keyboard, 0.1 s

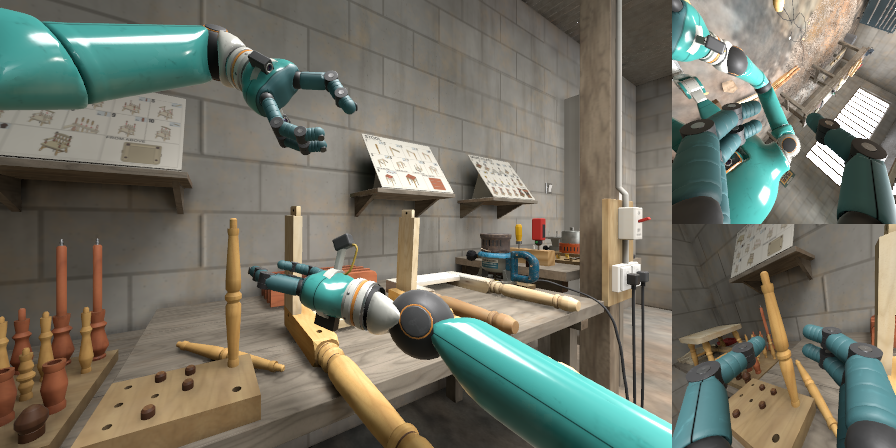R -103 78 397, -84 -14 52, 50 17 85, 40, tips 0 -29 145, 12 28 146, -12 28 146. L -6 -137 331, 78 57 -27, 62 -75 22, 48, tips 0 33 145, 12 -32 146, -12 -32 146. Base. Head -14 0. Camera 959, 0 0 100, 100 0 0

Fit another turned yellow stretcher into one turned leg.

R> a5 f22 s3 i1 l3
